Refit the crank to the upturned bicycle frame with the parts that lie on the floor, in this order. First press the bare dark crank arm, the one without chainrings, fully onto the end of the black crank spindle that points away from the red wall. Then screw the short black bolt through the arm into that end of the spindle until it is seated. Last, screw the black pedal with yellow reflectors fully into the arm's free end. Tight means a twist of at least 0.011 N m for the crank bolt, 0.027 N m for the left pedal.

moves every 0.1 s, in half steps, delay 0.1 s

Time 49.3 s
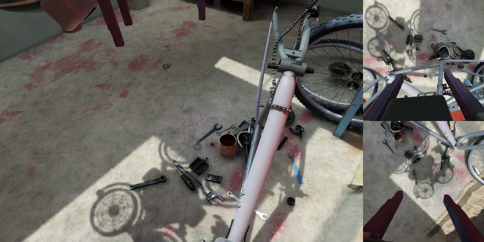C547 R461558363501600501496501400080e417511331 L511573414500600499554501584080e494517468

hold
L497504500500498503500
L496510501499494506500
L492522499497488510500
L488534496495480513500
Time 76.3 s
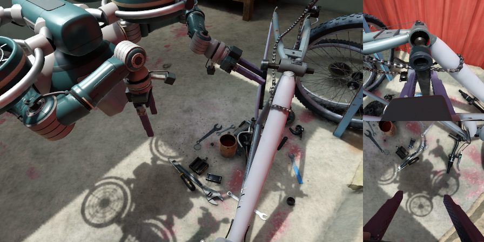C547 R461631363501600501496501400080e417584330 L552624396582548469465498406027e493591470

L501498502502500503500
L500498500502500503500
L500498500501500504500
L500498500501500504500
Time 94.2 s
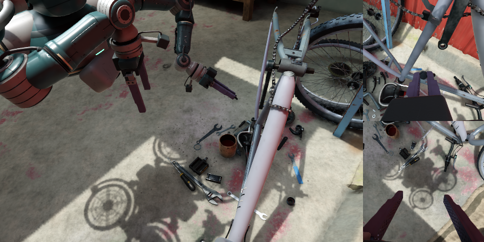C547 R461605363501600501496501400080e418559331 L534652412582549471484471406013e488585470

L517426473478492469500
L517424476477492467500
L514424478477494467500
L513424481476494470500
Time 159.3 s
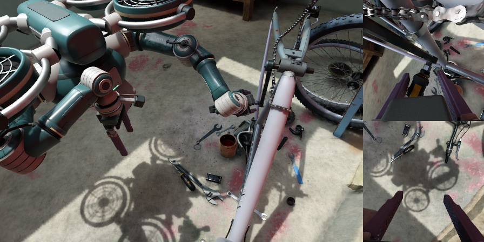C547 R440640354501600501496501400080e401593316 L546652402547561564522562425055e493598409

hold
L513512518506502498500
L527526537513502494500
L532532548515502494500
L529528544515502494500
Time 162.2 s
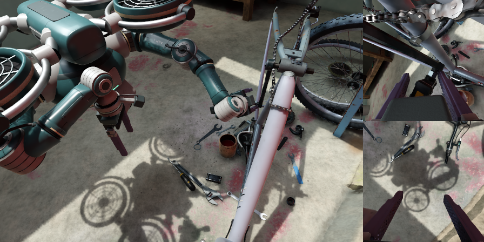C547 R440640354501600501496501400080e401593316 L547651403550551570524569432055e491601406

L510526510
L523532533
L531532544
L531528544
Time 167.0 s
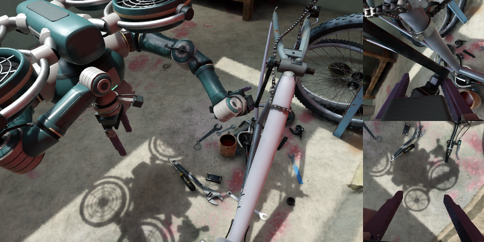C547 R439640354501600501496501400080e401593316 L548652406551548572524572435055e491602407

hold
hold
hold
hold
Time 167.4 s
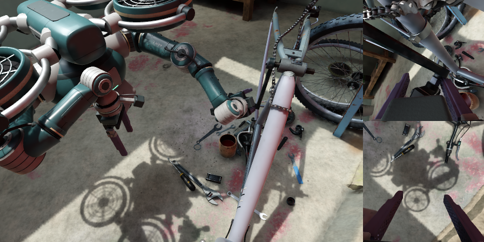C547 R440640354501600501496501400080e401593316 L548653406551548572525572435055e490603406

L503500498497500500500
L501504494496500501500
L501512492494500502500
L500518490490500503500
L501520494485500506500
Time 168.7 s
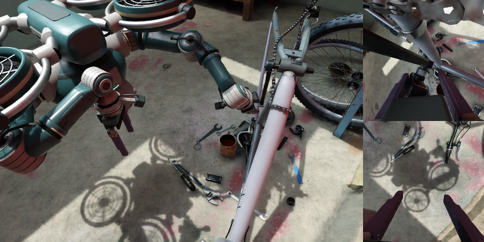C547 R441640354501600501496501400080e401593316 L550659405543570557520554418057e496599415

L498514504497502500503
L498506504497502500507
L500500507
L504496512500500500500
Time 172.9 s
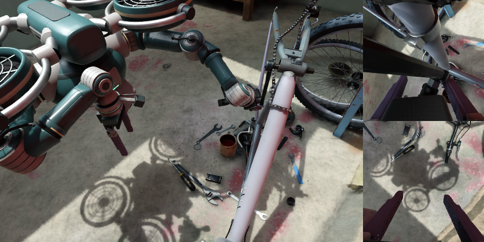C547 R440640354501600501496501400080e401593316 L554660412544567560521557420064e497600419

L502500499500500500478
hold
hold
hold
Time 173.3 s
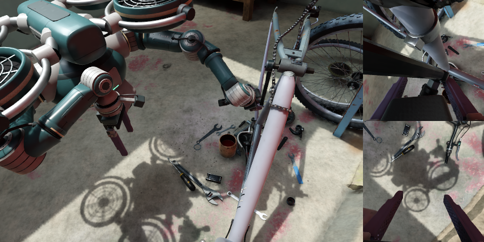C547 R440640354501600501496501400080e401593316 L554660412544567560521557420060e497600418

hold
hold
L499498498
L495494493
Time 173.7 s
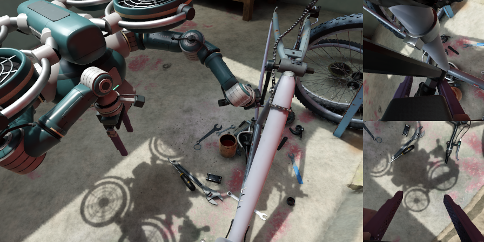C547 R440640354501600501496501400080e401593316 L554660412544567560521557421042e497600418

L492488489
L490482485
L487478482
L487478482
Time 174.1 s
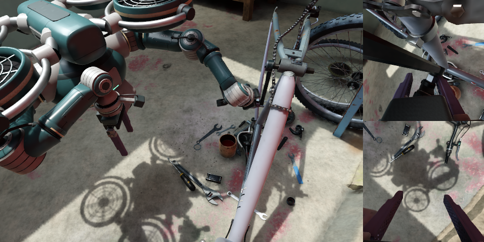C547 R440640354501600501496501400080e401593316 L552657409544567560521557420043e497598417

L489476481
L488478484
L490482485500500500522
L493488490
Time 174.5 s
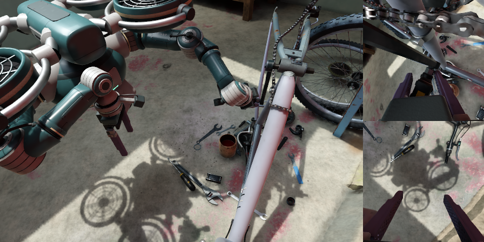C547 R440640354501600501496501400080e401593316 L549653406544567559521557420042e496596416

hold
hold
hold
hold
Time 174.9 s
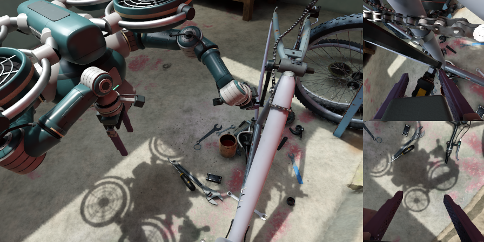C547 R440640354501600501496501400080e401593316 L549652405544567559521557420064e496595416

L502504503
L510516515
L519530526
L525538531
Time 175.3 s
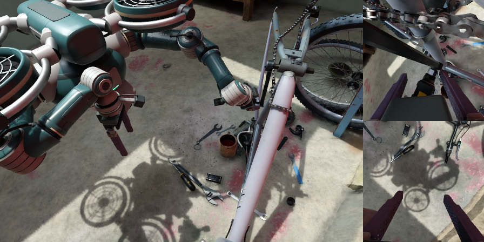C547 R440640354501600501496501400080e401593316 L551655408544567560521557420065e497597417

L525536531
L515522521
hold
hold
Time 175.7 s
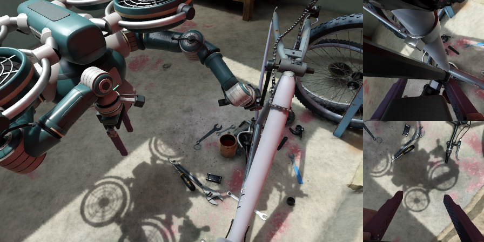C547 R440640354501600501496501400080e401593316 L554660412544567560521557421065e497600418

L500500497500500500478
hold
L500500500
hold
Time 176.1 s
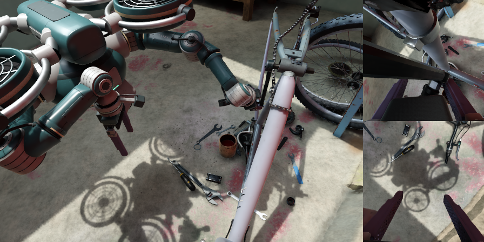C547 R440640354501600501496501400080e401593316 L554660412544567560521557421053e497600418

hold
hold
L499498498
L497494495
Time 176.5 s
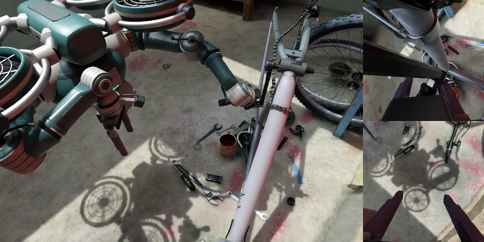C547 R440640354501600501496501400080e401593316 L554660412544567560521557421043e497600418

L494488487
L490482483
L489478481
L487476482
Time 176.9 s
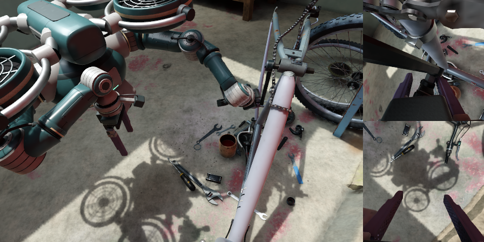C547 R440640354501600501496501400080e401593316 L552657409544567560521557421043e497598417

L487476482
L488478484500500500497
L490482485500500500521
L493488490
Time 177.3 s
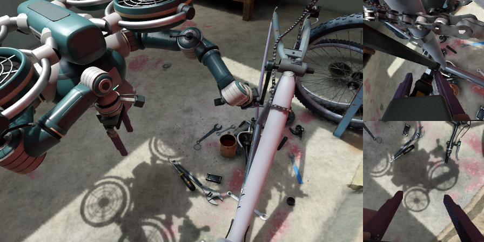C547 R440640354501600501496501400080e401593316 L549653406544567560521557420043e496596416

hold
hold
hold
hold
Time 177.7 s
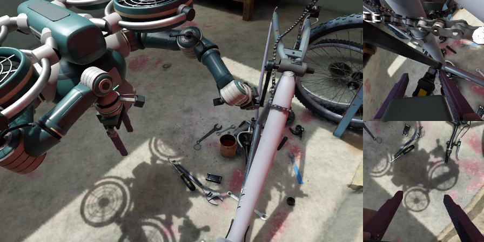C547 R440640354501600501496501400080e401593316 L549652405544567560521557420064e496595415

hold
L500500500
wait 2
L509516513
L519532523
L524540530
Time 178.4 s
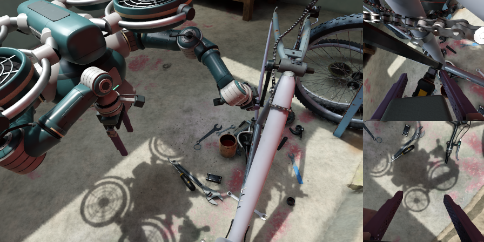C547 R440640354501600501496501400080e401593316 L550654407544567560521557421064e496597416

L521536527
L513522518
hold
hold
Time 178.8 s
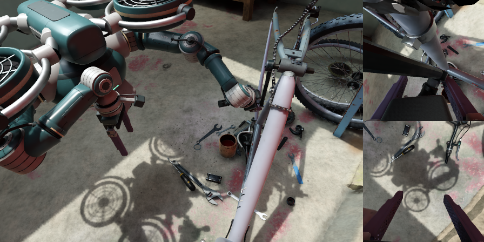C547 R440640354501600501496501400080e401593316 L554660411544567560521557421064e497600417

L502500499500500500478
hold
hold
hold
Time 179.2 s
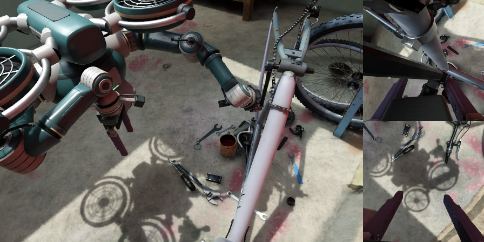C547 R440640354501600501496501400080e401593316 L554660411544567560521557421064e497600417

hold
hold
hold
hold
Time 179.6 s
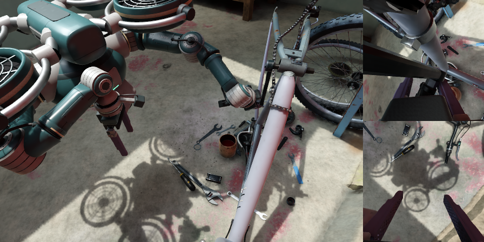C547 R440640354501600501496501400080e401593316 L554660411544567560521557421042e497600417

L499498498
L495494493
L492488489
L490482485
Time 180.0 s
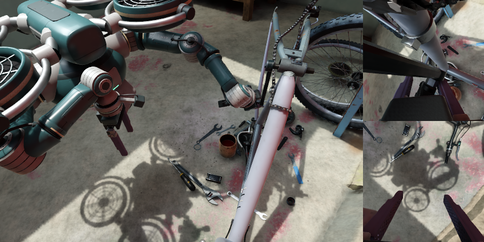C547 R440640354501600501496501400080e401593316 L553660410544567560521557421042e496600417

L487478482
L488476479
L489478481
L488478484
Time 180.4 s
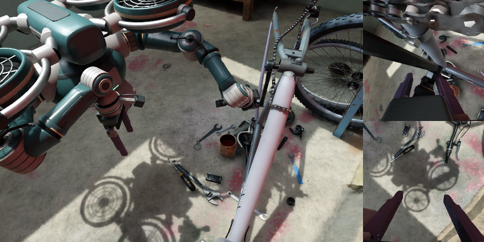C547 R440640354501600501496501400080e401593316 L551655407544567560521557421042e496597415

L490480485499500498522
L493488490
L498494497500500500500
hold
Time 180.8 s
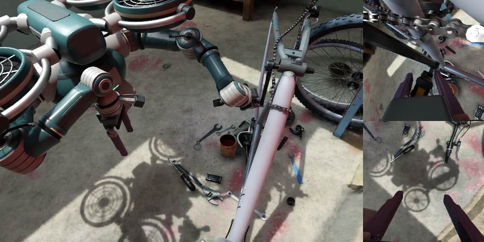C547 R440640354501600501496501400080e401593316 L549652404545567559521557420045e496596414

hold
hold
hold
hold
L509516513
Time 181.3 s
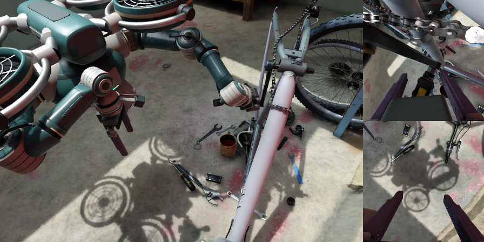C547 R440640354501600501496501400080e401593316 L549652404544567559521557420064e496596414

L520532528
L526540536
L523536533
L514522520
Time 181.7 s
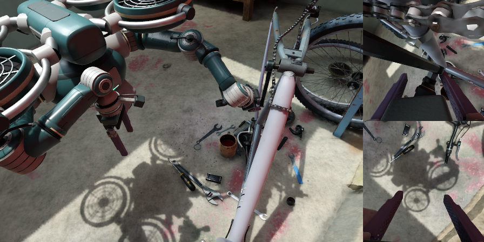C547 R440640354501600501496501400080e401593316 L553658410544567560521557421064e497600417

L505508507
hold
L502500499500500500478
hold
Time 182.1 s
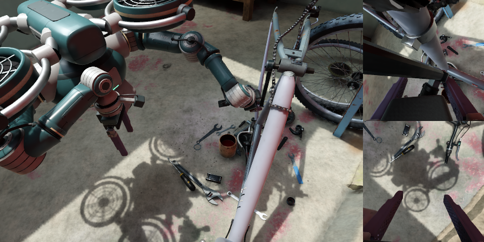C547 R440640354501600501496501400080e401593316 L554660411544567560521557420064e497600417

hold
hold
hold
hold
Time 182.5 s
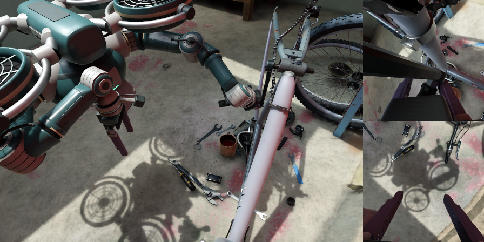C547 R440640354501600501496501400080e401593316 L554660411544567560521557420042e497600417

hold
hold
L499498498
L497494495
L492488489
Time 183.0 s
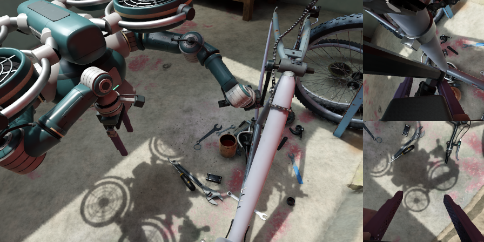C547 R440640354501600501496501400080e401593316 L554660411544567560521557421042e497600417

L488482484
L487478482
L487476482
L489474481
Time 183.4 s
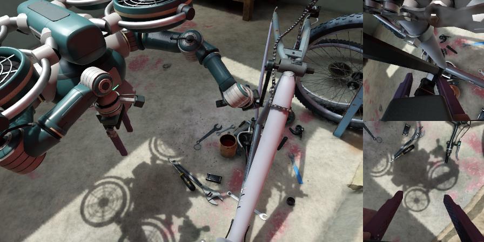C547 R440640354501600501496501400080e401593316 L551656407544567560520557421042e496598416

L489474481
L491480484500500500522
L495488489
hold
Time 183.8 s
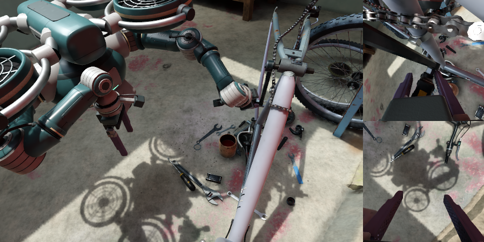C547 R440640354501600501496501400080e401593316 L549652404544567560521557421042e495596414

L500498500
hold
hold
hold
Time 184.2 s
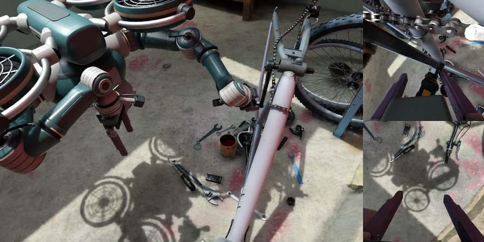C547 R440640354501600501496501400080e401593316 L549652404544567560521557421064e496596414

hold
hold
hold
L502500499501504502500
L499502498502506506500
